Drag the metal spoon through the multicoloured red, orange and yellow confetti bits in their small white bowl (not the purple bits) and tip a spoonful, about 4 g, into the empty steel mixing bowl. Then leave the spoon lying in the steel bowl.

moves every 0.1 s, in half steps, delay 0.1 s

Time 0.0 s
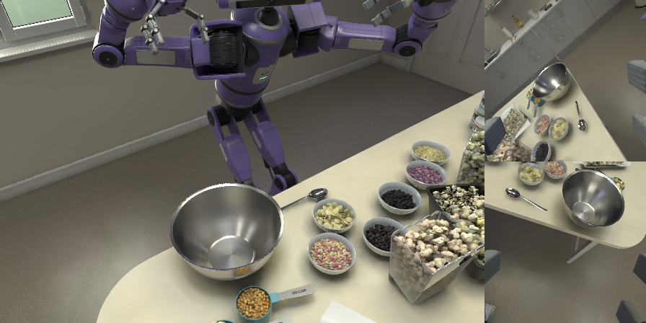C539 R456583476528578444419488442128e387599525 L592573497420538454470541586128e645621570

hold
R503502497498498501500
R507502490497496503491
R517506478492490506500
R527510464488484511489
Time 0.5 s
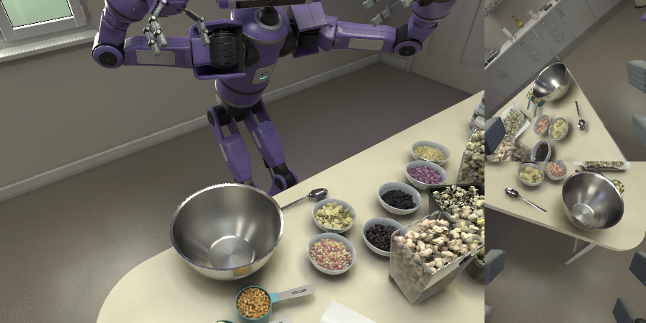C539 R458583475528577443421485441119e387599525 L592573497420538454470541586128e645621570

R534512454483480514500
R541516445481476515489
R546520441482474513500e506502471
R548528437484474512488e508500473
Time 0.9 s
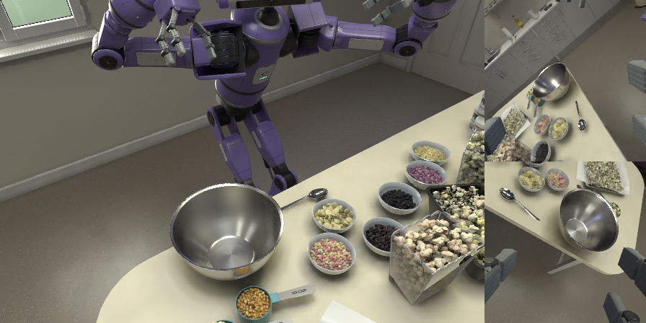C539 R466586464530573439434469431102e388599520 L592573497420538454470541586128e645621570

R551534432486472513500e505500474
R554542428486470511489e507498477
R556550429489470509500e506494481
R555556433489470509491e508492479
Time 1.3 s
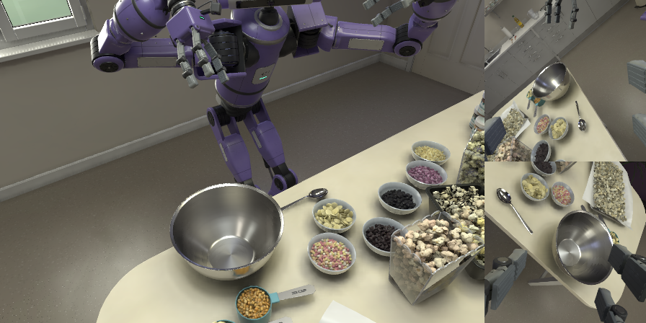C539 R478595449537570439454457422084e389598513 L592573497420538453469541586128e645621570

R556564443490472507500e508494479
R555574454492474506492e508494481
R555580460493474504500e510492480
R556582464493474504492
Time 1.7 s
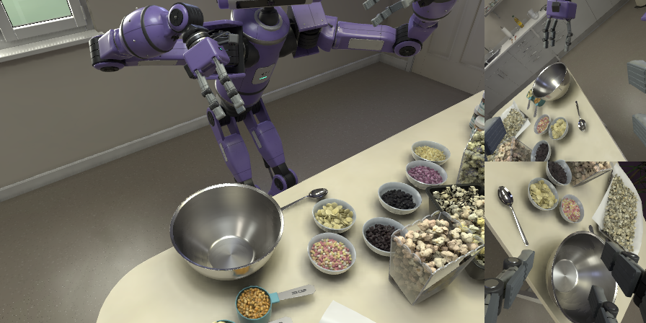C539 R490610437545569444475450417070e391596508 L592573497420538454469541586128e645621570

R554584472494476505500
R554586480494476505493
R553584490495474503500
R549584502496474501492e515496469
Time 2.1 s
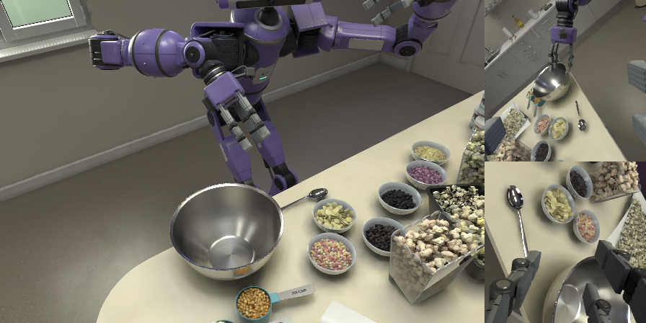C539 R503628431553569451493446416057e395593501 L592573497420538454469541586128e645621570

R547584510496474499500
R550584515499474498494
R546580513500476500500
R541570508503480505496
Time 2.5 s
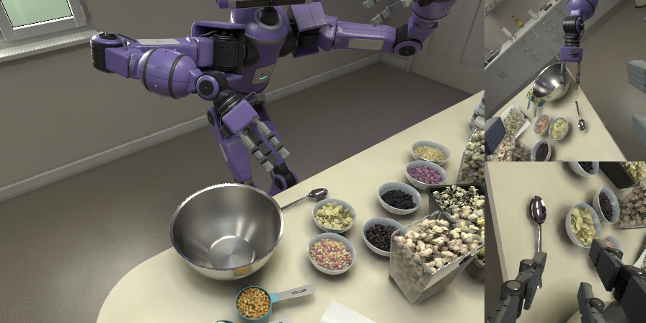C539 R513645433561568460508444417044e399591493 L592573497420538454470541586128e645621570

R531556501509484513500
R523542492513490520496
R517532484516496525500
R514524481518498530497
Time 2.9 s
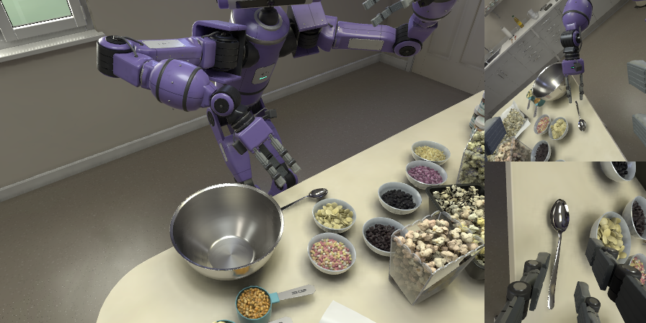C539 R520658433557577473525452416036e408589481 L592573497420538454470541586128e645621570

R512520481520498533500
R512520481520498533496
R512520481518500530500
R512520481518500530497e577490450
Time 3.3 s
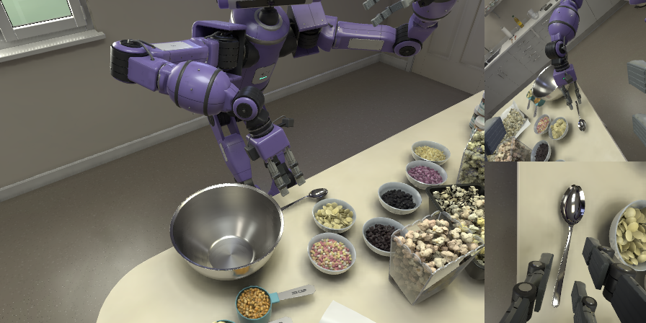C539 R523663428537592486535473411030e421588468 L592573497420538454470541586128e645621570

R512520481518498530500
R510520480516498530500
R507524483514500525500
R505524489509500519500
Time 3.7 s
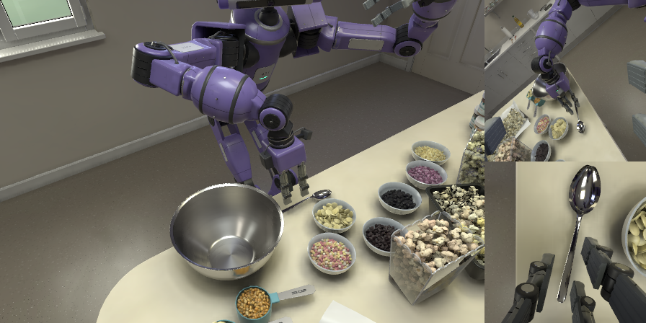C539 R525668424515599500540493409027e438587458 L592573497420538454469541586128e645621570

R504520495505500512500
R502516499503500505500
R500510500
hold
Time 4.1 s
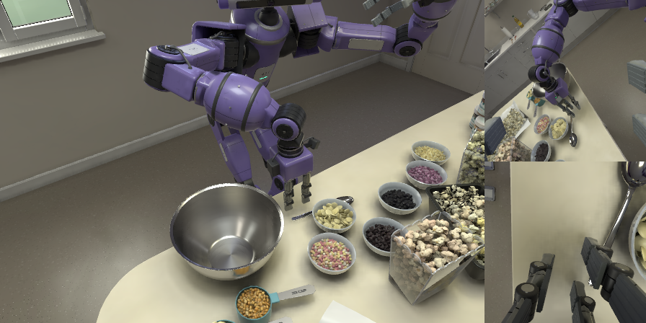C539 R526672423508600504540501408027e447588454 L592573497420538454470541586128e645621570

hold
R499500498
R496500493497502503500
R494500486496504507500
R491500474495506509500
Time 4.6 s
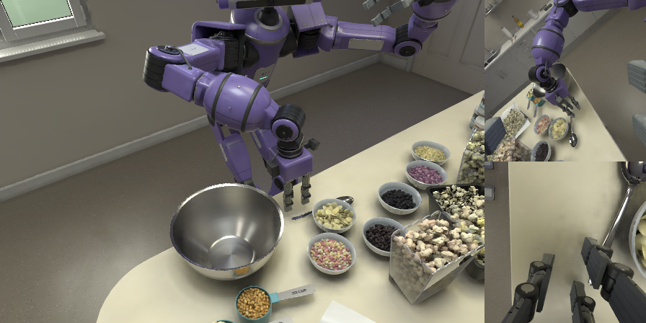C539 R526672422507600503540500408027e447588454 L592573497420538454470541586128e645621570

R489500466494508513500
R490502464496508513500
R495504467497506512500
R497506474495504509500
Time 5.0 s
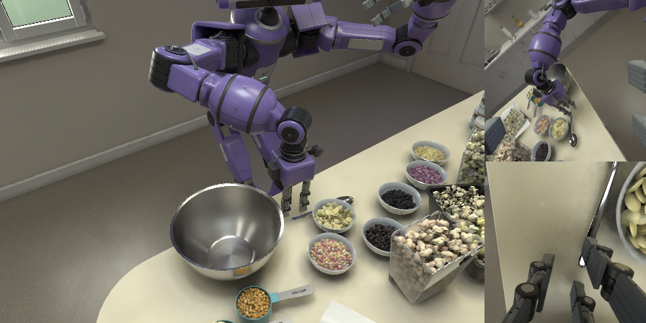C539 R524672417500600500535500406027e452588452 L592573497420538454470541586128e645621570

R499504483496504505500
R500502492
hold
hold
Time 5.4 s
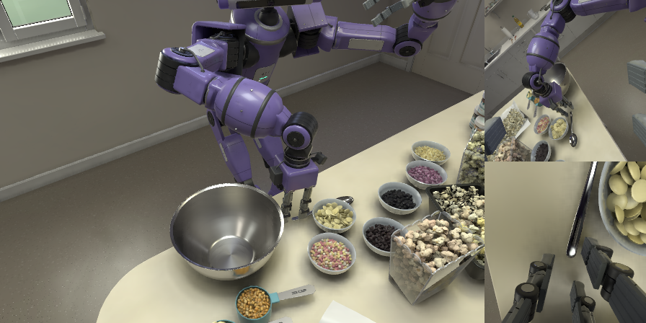C539 R523673411494600498532500405027e455589451 L592573497420538454470541586128e645621570

hold
R500502500
R500506500
R500510500
R500512500e506494500
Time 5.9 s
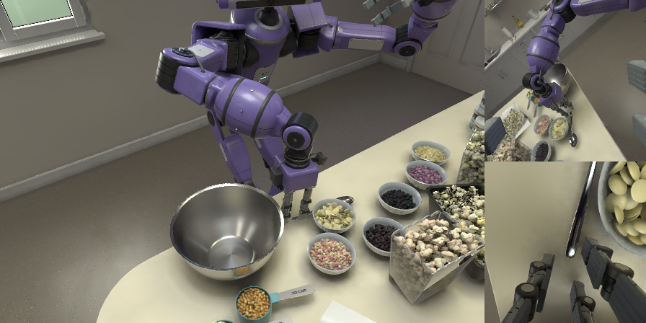C539 R523674411494600498532500405027e455589451 L592573497420538454470541586128e645621570

R498512499e504498499
R500510500
R498512501
R500510500
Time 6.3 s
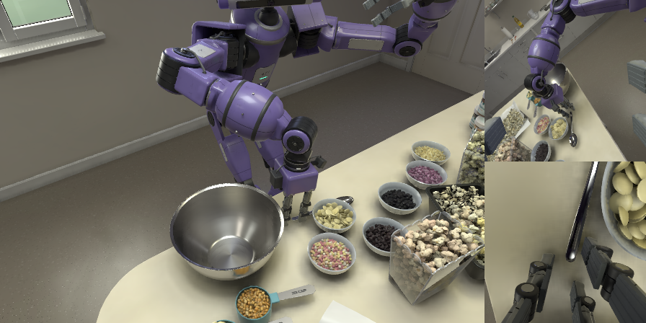C539 R523676411494600498532500405027e456589451 L592573497420538454470541586128e645621570

R500512500
R500500500
hold
hold
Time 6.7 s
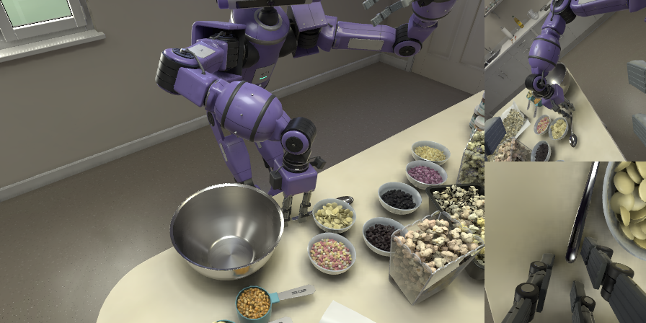C539 R523677411495600497532499405027e455590451 L592573497420538454470541586128e645621570

hold
hold
hold
R498500506499500502500
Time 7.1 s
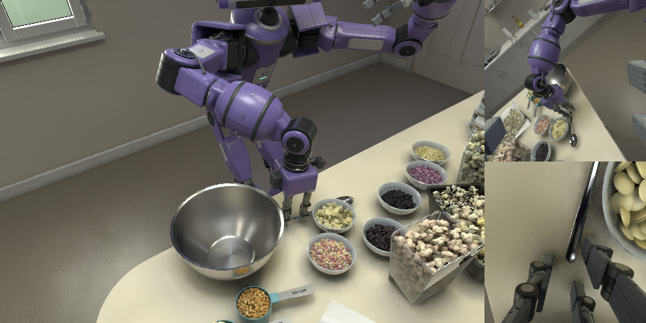C539 R523677411494600498532500405027e456590451 L592573497420538454470541586128e645621570

R496500513499502502500
R492500529500512500497
R488500542500522500497
R486500554500530500500
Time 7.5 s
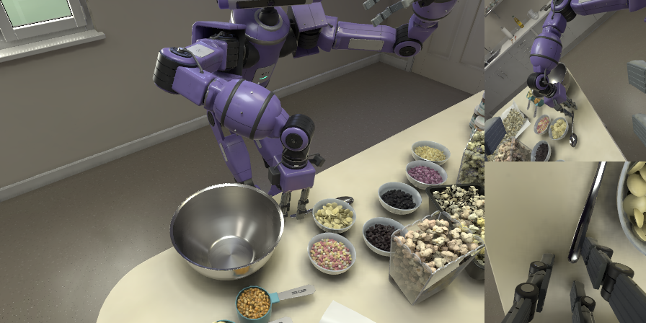C539 R522676416494600497526499403027e454589452 L592573497420538454470541586128e645621570

R486500563502536501500
R485502564502538501500
R487502559500538500500
R491500552502534501500e485490508
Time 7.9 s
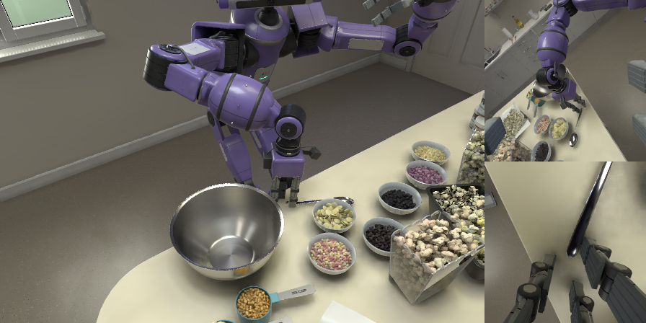C539 R519677429493600499499499400024e447588454 L592573497420538454470541586128e645621570

R495498540502528499500e490490507
R503488520500518494500
R515478500499512489500
R542476485498508487500
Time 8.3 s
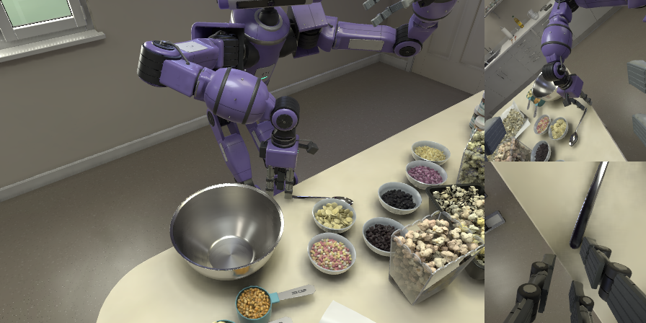C539 R518675436497600499480499402024e443586456 L592573497420538454470541586128e645621570

R564484475498508485500
R573492471498508487500
R564500475498506491500
R537500486500502494500
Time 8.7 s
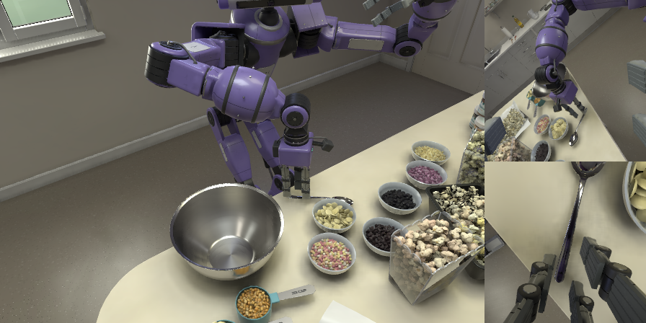C539 R532672431506600498474499403024e448586454 L592573497420538454470541586128e645621570

hold
hold
R499500502498500499500
hold
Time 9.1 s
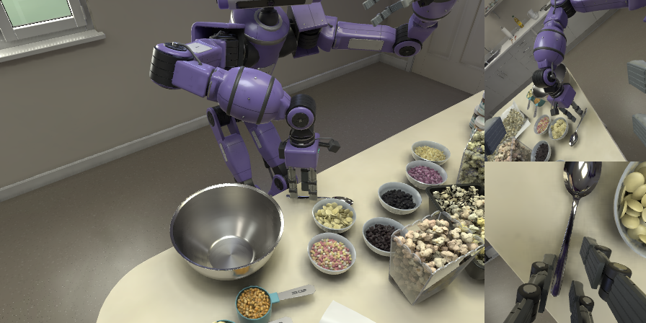C539 R535672430508600498474500404024e452586453 L592573497420538454470541586128e645621570

hold
R501500498
R504502499
R508504500
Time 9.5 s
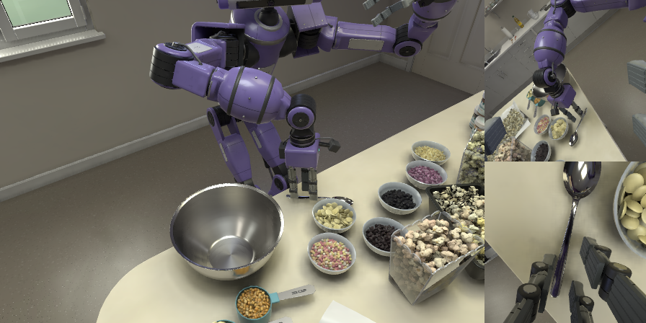C539 R535672430508600497473499404024e452586453 L592573497420538454470541586128e645621570

R510504501
R511504499
R511504499
R510504501
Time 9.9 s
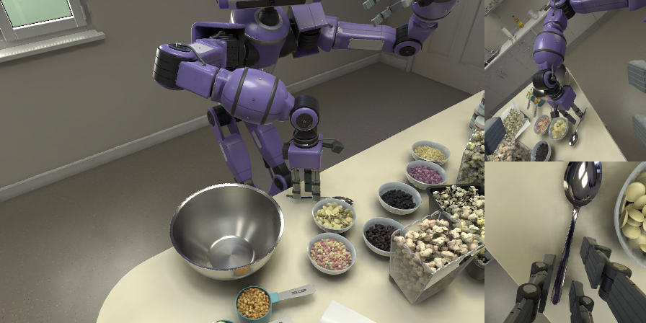C539 R537673430508600497474499404024e454587452 L592573497420538454470541586128e645621570

R510504501
R510504501e511494499
R506506500
R502508499
